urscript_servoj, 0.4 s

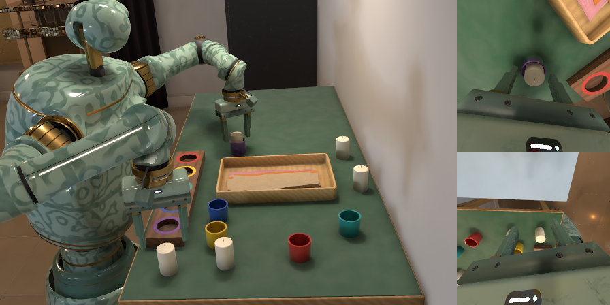R joints 151 77 -116 118 -119 128 -121, 430 -385 967, -1 -1 -100, -91 -42 1, 64. L joints 115 71 -96 133 129 -108 45, 410 286 862, -1 -1 -100, -78 -62 1, 64. Torso joints 179. Base. Camera 743 -1031 1467, -24 87 -44, 97 23 -8
servoj([2.6270, 1.3513, -2.0209, 2.0526, -2.0836, 2.2277, -2.1062]) # right
rq_move(106) # right
servoj([2.0076, 1.2396, -1.6797, 2.3205, 2.2440, -1.8915, 0.7864]) # left
rq_move(107) # left
set_torso([0.179])
set_base([0.000, 0.000, 0.0000])

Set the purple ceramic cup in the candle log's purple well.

servoj([1.9640, 1.2381, -1.6864, 2.3181, 2.1838, -1.8555, 0.7686]) # left
